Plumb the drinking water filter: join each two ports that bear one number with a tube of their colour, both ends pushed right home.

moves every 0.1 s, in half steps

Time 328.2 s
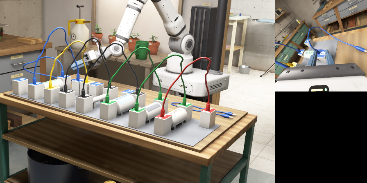C516 R427607723410542492515549586028e517502759

R502498514472526497500
R502498514473526499500
R502498514473526499500
R500498515473526499500
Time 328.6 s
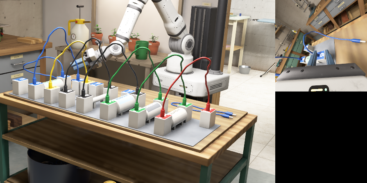C516 R427606726410543501531565570028e518502759

R500498515473526499500
R500498515473526501500
R500500515473526501500
R500500515473526501500
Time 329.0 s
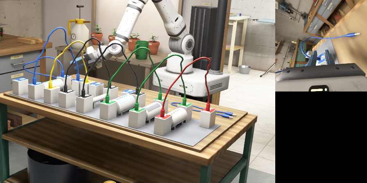C516 R427606729411544509543577548028e518502758

R500498515473526501500
R500498515473526501500
R500498515474526503500
R498500515474528503500
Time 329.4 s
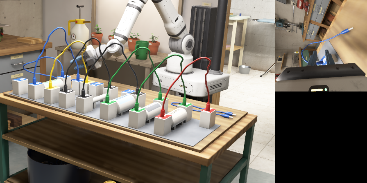C516 R427606732412545517548584526028e518503758

R499500513474528503500
R499500513474526503500
R500500515474526505500
R500500515474528505500
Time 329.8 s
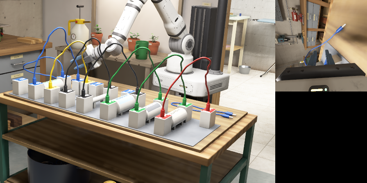C516 R426606735416548526548587496028e517503757

R499500513476528504500
R499500513476528504500
R500500515474528505500
R499500513474528505500
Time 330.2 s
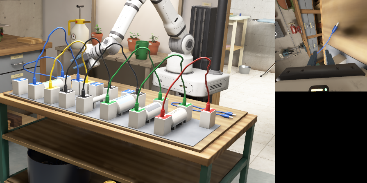C516 R426606738421551534542586470028e517504757

R499502513477526506500
R499502513477528506500
R499502513475528507500
R499502513475528507500
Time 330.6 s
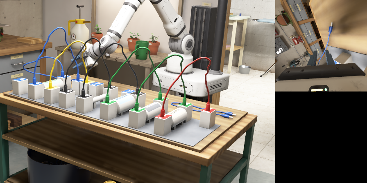C516 R426606740426554540532581450028e516504757

R499500513477528506500
R499500513477528506500
R499502513477528506500
R499502511477530508500
